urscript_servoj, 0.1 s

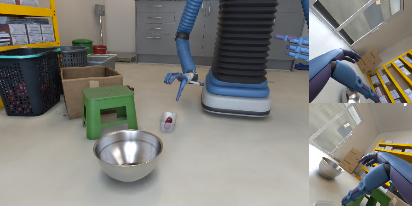R joints -10 19 -12 100 74 47 -51, 499 -378 217, 77 -31 -56, 49 -29 82, 116, tips 15 -27 139, 23 111 142, 6 111 142, -11 112 137. L joints 43 16 -27 80 115 -29 11, 865 2 516, 3 -99 17, -100 -1 10, 116, tips 15 27 139, 23 -111 142, 6 -111 142, -11 -111 137. Torso joints 110. Camera 1627 -239 551, -92 -20 -34, -22 98 1
servoj([-0.1771, 0.3335, -0.2168, 1.7429, 1.2854, 0.8271, -0.8891]) # right
rq_move(0) # right
set_thumb([0.015, -0.027, 0.139]) # right
set_index([0.023, 0.111, 0.142]) # right
set_middle([0.006, 0.111, 0.142]) # right
set_ring([-0.011, 0.112, 0.137]) # right
servoj([0.7426, 0.2820, -0.4726, 1.3906, 2.0116, -0.5068, 0.1975]) # left
rq_move(0) # left
set_thumb([0.015, 0.027, 0.139]) # left
set_index([0.023, -0.111, 0.142]) # left
set_middle([0.006, -0.111, 0.142]) # left
set_ring([-0.011, -0.111, 0.137]) # left
set_torso([0.110])

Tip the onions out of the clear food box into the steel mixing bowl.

servoj([-0.1448, 0.3219, -0.2374, 1.7183, 1.4785, 0.9220, -0.7993]) # right
set_ring([-0.011, 0.111, 0.137]) # right
servoj([0.7434, 0.2830, -0.4735, 1.3924, 2.0108, -0.5057, 0.1996]) # left
